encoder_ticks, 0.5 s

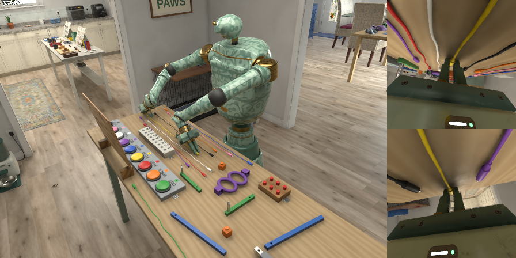R joints 62 55 -82 85 73 -116 -13, 470 -510 16, 0 -70 -71, 100 0 0, 11. L joints 87 -3 -125 67 123 -121 26, 473 138 16, -1 71 -70, -100 0 1, 10. Torso joints 321. Base. Camera 1111 1102 836, -47 -72 -50, -82 58 -6
2751,2672,1116,3012,2875,733,1901,11,3041,2018,626,2806,3443,668,2344,10,321,0,0,2048

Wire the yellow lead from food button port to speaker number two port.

2785,2704,1151,3085,2964,658,1966,0,3117,2048,648,2891,3489,674,2399,0,321,0,0,2048
